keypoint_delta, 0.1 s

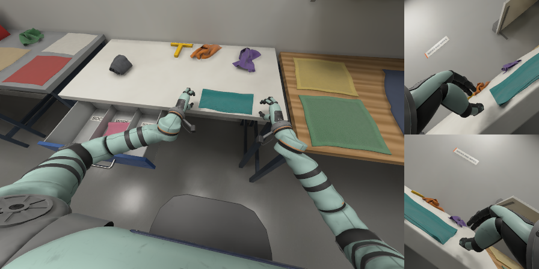R 238 442 379, -19 63 76, 12 -75 65, 29, tips 12 19 104, 18 60 105, 4 60 105. L -58 444 439, 29 65 70, -11 75 -65, 28, tips 12 -19 104, 18 -60 105, 3 -60 105. Base. Head 10 50. Camera 1305, -3 87 50, 100 3 0

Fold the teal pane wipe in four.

R501498500499504496500497502t500500500i500500500m500501500 L499497500499505496500499503t500500500i500500500m500499500
